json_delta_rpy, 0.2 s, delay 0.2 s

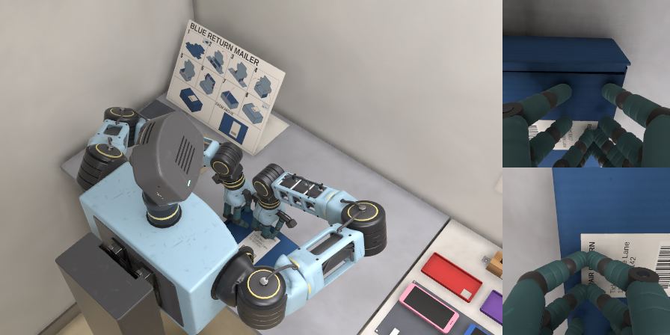R 377 -2 92, 1 -1 -100, -100 5 -1, 0, tips 19 -5 131, 19 6 131, -19 5 130, -19 -5 131. L 368 73 96, 4 -26 -97, 100 -1 5, 28, tips 19 22 131, 19 -22 130, -19 -22 131, -19 22 131. Base. Camera -309 -546 1410, 48 43 -77, 66 -75 0

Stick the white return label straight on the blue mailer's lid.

{"left": {"position": {"x": 0.1, "y": 0.1, "z": -0.4}, "grip": 0.10, "thumb": {"thumb_x": 0.0, "thumb_y": -7.0, "thumb_z": -2.0}, "index": {"index_x": 0.0, "index_y": 9.1, "index_z": -2.9}, "middle": {"middle_x": 0.0, "middle_y": 9.5, "middle_z": -3.1}, "ring": {"ring_x": 0.0, "ring_y": -9.5, "ring_z": -3.1}}}
